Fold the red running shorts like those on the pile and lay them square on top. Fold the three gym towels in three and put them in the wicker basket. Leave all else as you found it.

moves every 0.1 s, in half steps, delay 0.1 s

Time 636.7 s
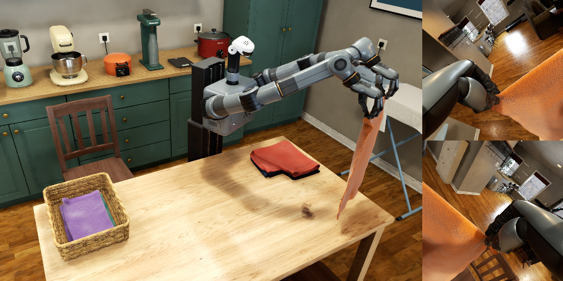C531 R655638547520597489585477453001t517536624i524553625m506556626r487547621e550644582 L690640590518597485425523562000t516461623i524447625m506448625r487453621e632641686

hold
hold
hold
hold
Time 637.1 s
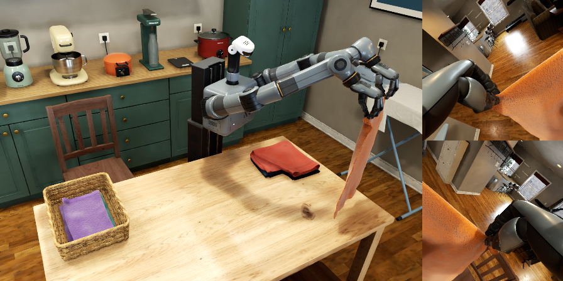C531 R655638547520597489585477453001t517536624i524553625m506556626r487547621e550644582 L690640590518597485425523562000t516461623i524447625m506448625r487453621e632641686

hold
hold
hold
hold
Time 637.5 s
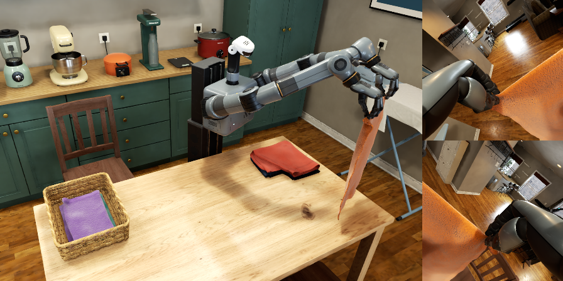C531 R655638547520597489585477453001t517536624i524553625m506556626r487547621e550644582 L690640590518597485425523562000t516461623i524447625m506448625r487453621e632641686

hold
hold
hold
hold
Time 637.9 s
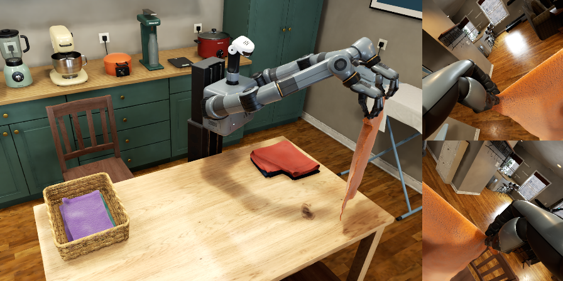C531 R655638547520597489585477453001t517536624i524553625m506556626r487547621e550644582 L690640590518597485425523562000t516461623i524447625m506448625r487453621e632641686

hold
hold
hold
B497500497
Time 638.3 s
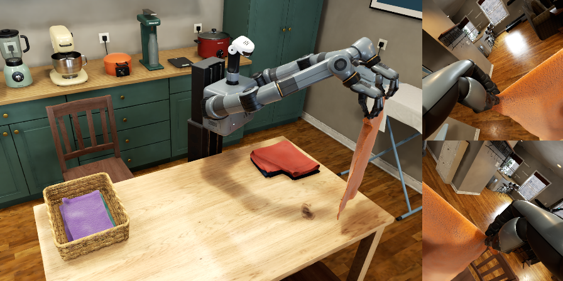C531 R655638547520597489585477453001t517536624i524553625m506556626r487547621e550644582 L690640590518597485425523562000t516461623i524447625m506448625r487453621e632641686

B488500488
B474501475
R486496499 L491496505 B461501462
L481490506 B450502453
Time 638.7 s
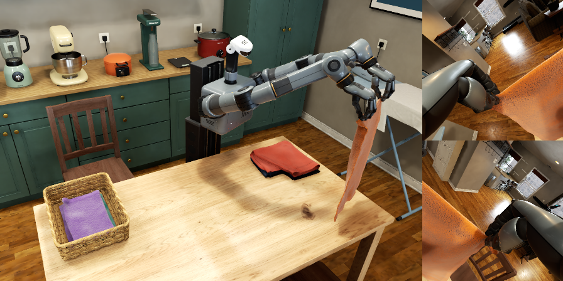C531 R646640545519598489583478449001t517536624i524553625m506556626r487547621e542644585 L682641586516598485427522565000t516461623i524447625m506448625r487453621e628641686

R473490506 B443503446
L485490515 B438503442
R487496507498502500500 B437503443
B439503446
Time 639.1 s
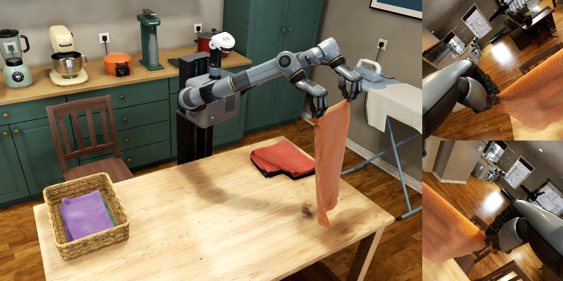C531 R599638546518597485574477436001t517536624i524553625m506556626r487547621e508644599 L642639581515597482439523576000t516461623i524447625m506448625r487453621e609641687

B445503449
B454502458
R503506492 B465501468
L508502503 B477501480
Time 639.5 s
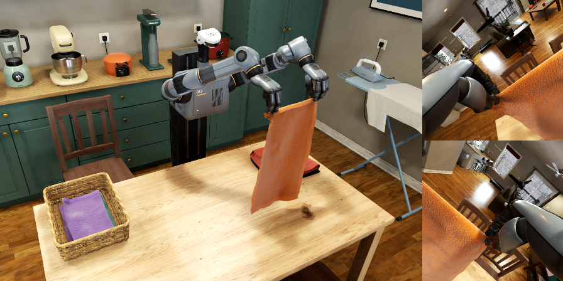C531 R562638552515597483563477426001t516536624i524552625m506556626r487547621e478644619 L610639580512597480451523584000t516461623i524447625m506448625r487453621e590641690

R506502499 B490501491
R511506495500500502500 L516508498 B499500492
B504500480
R499508488 B505500460
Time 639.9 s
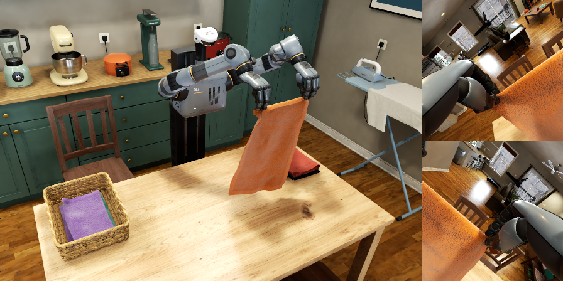C531 R555638554515597482561477424001t516536624i524552625m506556626r487547621e471644625 L604639580511597480453523585000t516461623i524447625m506448625r487453621e586641691

L492500497 B506500444
R476498496 L484496499 B507500433
B508500428
R494502497500502500500 L502500500 B508500426
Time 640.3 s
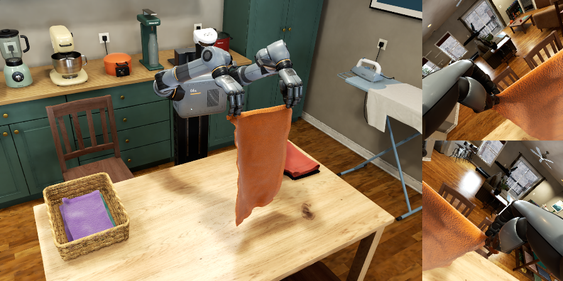C531 R531638543512597480550477417001t516536624i524552625m506556626r487547621e457644626 L582640563508597479466523591000t516461623i524447625m506448625r487453621e580641675

R502502498 B508500429
B508500435
B507500444
B505500455
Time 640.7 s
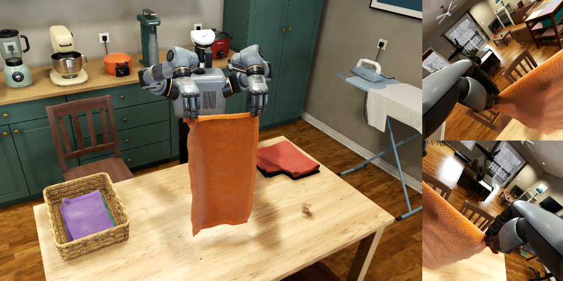C531 R488639535508597478530477407001t515536624i524552625m506556626r487547621e437644632 L543640542503597477487523597000t516461623i524447625m506448625r487453621e568641654

R498500500 L506500503 B503500471
R504500500 L512500503 B502500488
R510500501 L518500504
R508500501
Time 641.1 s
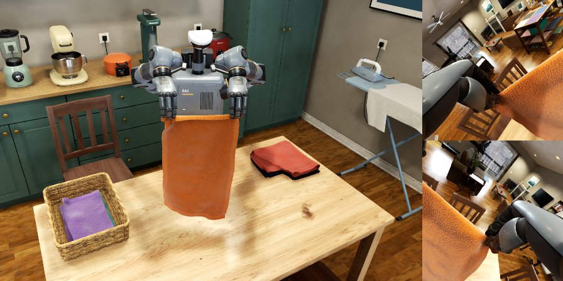C531 R473638534506597478522477405001t515536624i524552625m506556626r487547621e428644636 L528640537502597477495523597000t516461623i524447625m506448625r487453621e560641645

hold
hold
hold
hold
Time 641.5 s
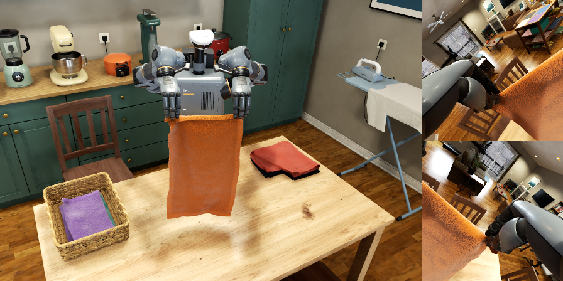C531 R475638534506597478523477405001t515536624i524552625m506556626r487547621e429644636 L530640538501597477494523597000t516461623i524447625m506448625r487453621e562641646

hold
hold
R500500500500500500500 L500500500
hold
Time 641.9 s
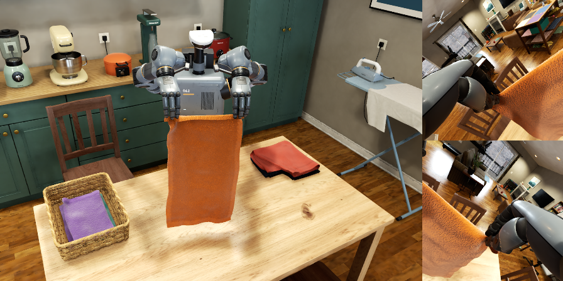C531 R475638534506597478523477405001t515536624i524552625m506556626r487547621e429644636 L530640538501597477494523597000t516461623i524447625m506448625r487453621e562641646

hold
L502500502
hold
L504500500
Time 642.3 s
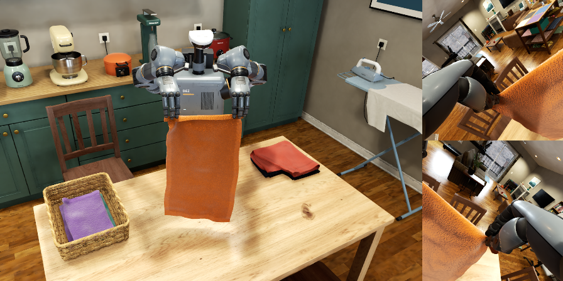C531 R475638534506597478523477406001t515536624i524552625m506556626r487547621e429644636 L529640538501597477494523597000t516461623i524447625m506448625r487453621e561641646

R498500502
hold
hold
hold
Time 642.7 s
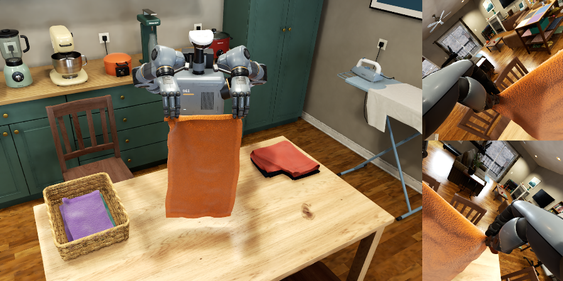C531 R475638535506597478523477406001t515536624i524552625m506556626r487547621e429644636 L530639538501597477494523597000t516461623i524447625m506448625r487453621e561641646

hold
hold
hold
hold
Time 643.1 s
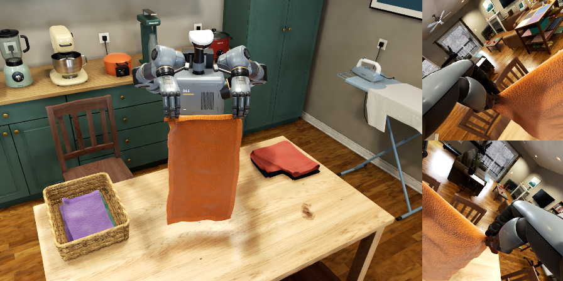C531 R475638535506597478523477406001t515536624i524552625m506556626r487547621e429644636 L530639538501597477494523597000t516461623i524447625m506448625r487453621e561641646

hold
hold
hold
hold
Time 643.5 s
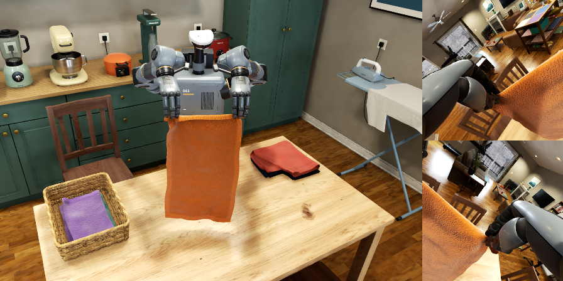C531 R475638535506597478523477406001t515536624i524552625m506556626r487547621e429644636 L530639538501597477494523597000t516461623i524447625m506448625r487453621e561641646

hold
hold
hold
hold
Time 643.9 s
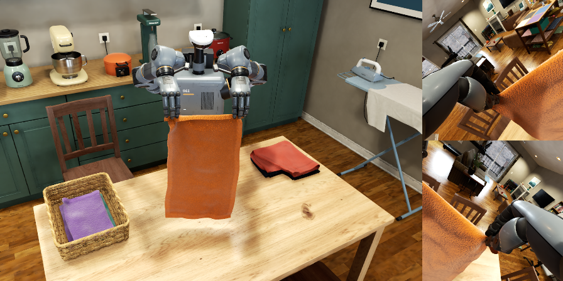C531 R475638535506597478523477406001t515536624i524552625m506556626r487547621e429644636 L530639538501597477494523597000t516461623i524447625m506448625r487453621e561641646

hold
hold
hold
hold
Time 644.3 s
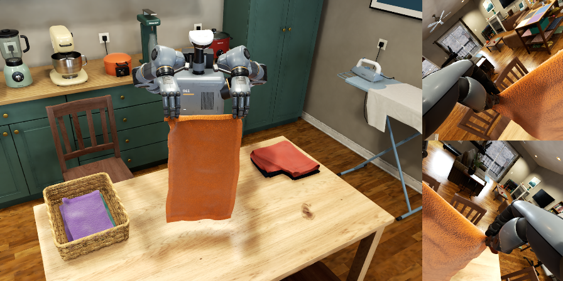C531 R475638535506597478523477406001t515536624i524552625m506556626r487547621e429644636 L530639538501597477494523597000t516461623i524447625m506448625r487453621e561641646

hold
hold
hold
hold
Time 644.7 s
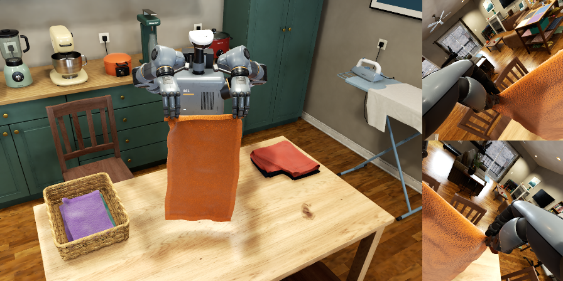C531 R475638535506597478523477406001t515536624i524552625m506556626r487547621e429644636 L530639538501597477494523597000t516461623i524447625m506448625r487453621e561641646

hold
hold
hold
hold
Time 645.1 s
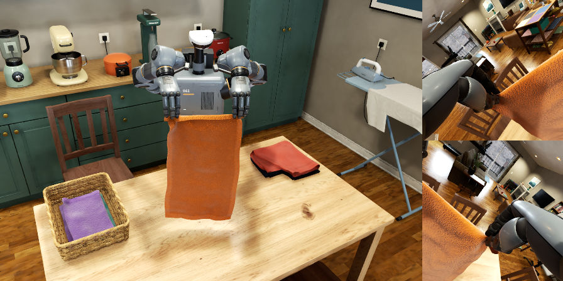C531 R475638535506597478523477406001t515536624i524552625m506556626r487547621e429644636 L530639538501597477494523597000t516461623i524447625m506448625r487453621e561641646

hold
hold
hold
hold
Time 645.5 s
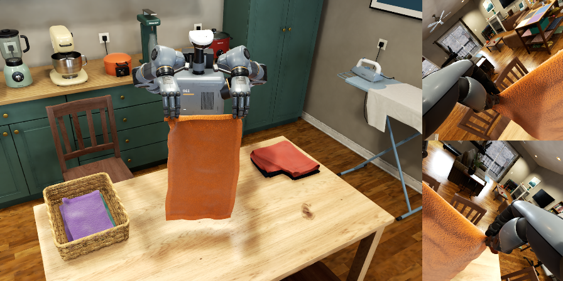C531 R475638535506597478523477406001t515536624i524552625m506556626r487547621e429644636 L530639538501597477494523597000t516461623i524447625m506448625r487453621e561641646

hold
hold
hold
hold
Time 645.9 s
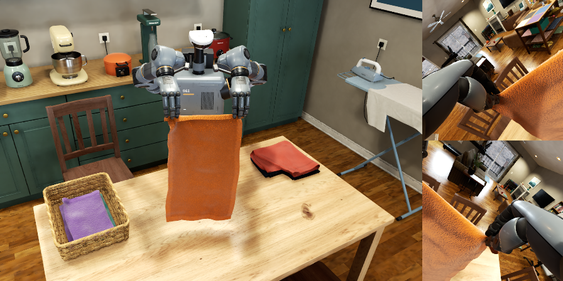C531 R475638535506597478523477406001t515536624i524552625m506556626r487547621e429644636 L530639538501597477494523597000t516461623i524447625m506448625r487453621e561641646

hold
hold
hold
hold
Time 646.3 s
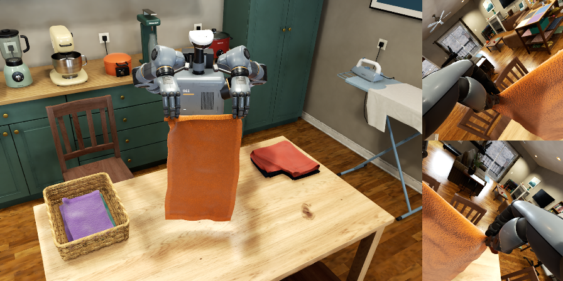C531 R475638535506597478523477406001t515536624i524552625m506556626r487547621e429644636 L530639538501597477494523597000t516461623i524447625m506448625r487453621e561641646

hold
hold
hold
hold
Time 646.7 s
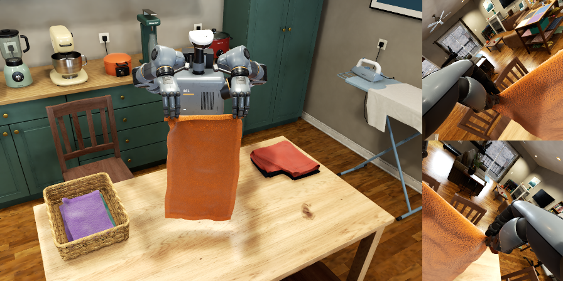C531 R475638535506597478523477406001t515536624i524552625m506556626r487547621e429644636 L530639538501597477494523597000t516461623i524447625m506448625r487453621e561641646

hold
hold
hold
hold
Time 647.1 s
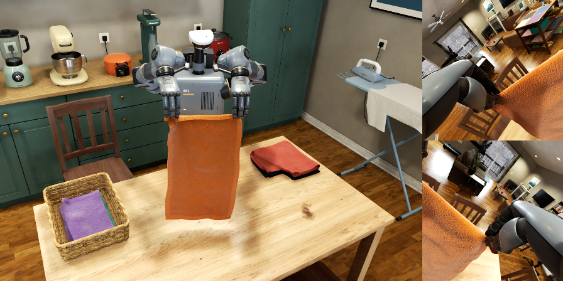C531 R475638535506597478523477406001t515536624i524552625m506556626r487547621e429644636 L530639538501597477494523597000t516461623i524447625m506448625r487453621e561641646

hold
hold
hold
hold
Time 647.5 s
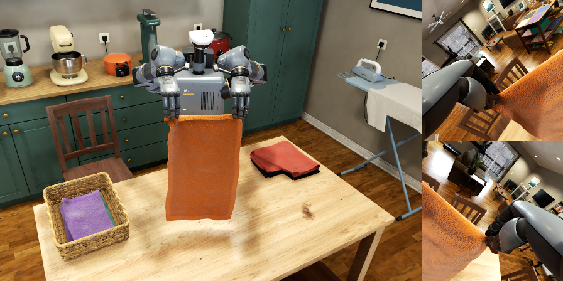C531 R475638535506597478523477406001t515536624i524552625m506556626r487547621e429644636 L530639538501597477494523597000t516461623i524447625m506448625r487453621e561641646

hold
hold
hold
hold
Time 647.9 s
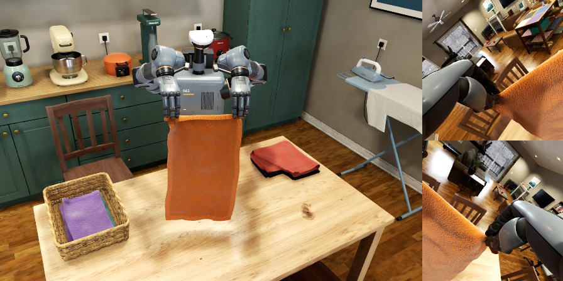C531 R475638535506597478523477406001t515536624i524552625m506556626r487547621e429644636 L530639538501597477494523597000t516461623i524447625m506448625r487453621e561641646

hold
hold
hold
R497506488 L501506488
R498512474 L502512474
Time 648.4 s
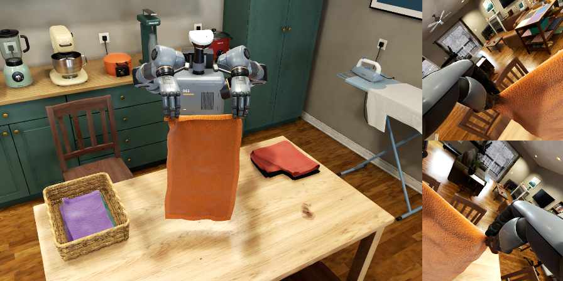C531 R475638535506597478523477406001t515536624i524552625m506556626r487547621e429644636 L530639538501597477494523597000t516461623i524447625m506448625r487453621e561641646

R499520464498502502500 L503522464
R500528462 L504530462498500500500
R499538472 L503538470
R497544486 L503546486
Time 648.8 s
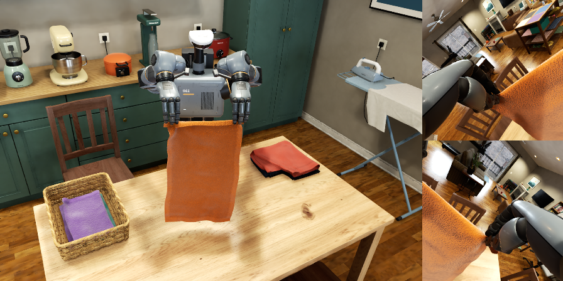C531 R475642528506597477523476406001t515536624i524552625m506556626r487547621e437646634 L530643531501597477494523597000t516461623i524447625m506448625r487453621e555644643

R497548508 L501548508
R495548530 L499548530
R494542548504500500500 L500542548502500500500e578504523
R495534558506500501500e428508515 L499534558506500501500e568498528
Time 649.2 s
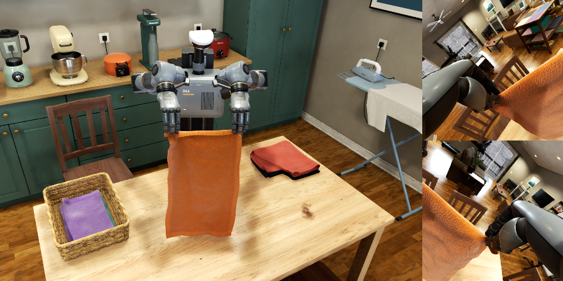C531 R475652529506597477523476406001t515536624i524552625m506556626r487547621e425651633 L530653532502597476494524597000t516461623i524447625m506448625r487453621e565647643

R496530562506500503500 L498530562508502501500
R496532562506502503500 L498532562508502501500
R495534556508500501500 L499536558506500501500
R495538552508500501500 L499538552506500501500
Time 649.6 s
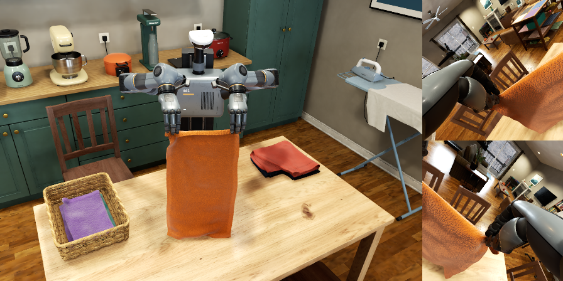C531 R474658542504598480523479405001t515536624i524552625m506556626r487547621e411653637 L529660545501598480494520598000t516461623i524447625m506448625r487453621e577647649

R495542550508500501500 L499542550508500501500
R495544550 L499544550
R497544550506500501500 L499546550506500501500
R497546550508500503500e466506519 L499548550508500501500e532504525
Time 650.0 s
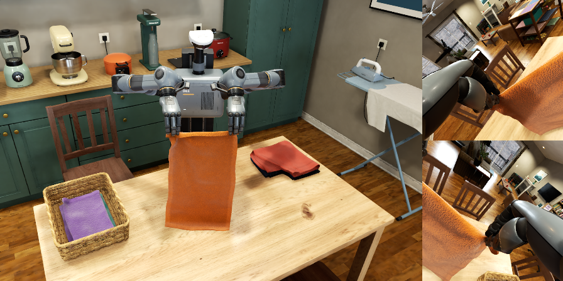C531 R474667552504599484523483404001t515536624i524552625m506556626r487547621e402656640 L528668555501599483494517598000t516461623i524447625m506448625r487453621e586649653

R498548548e470502519 L498548548
R496550548506500503500e470508519 L498548548506502499500
R496550546506500501500 L498550548506502499500
R496548546506500501500t506536483 L498550546506500501500
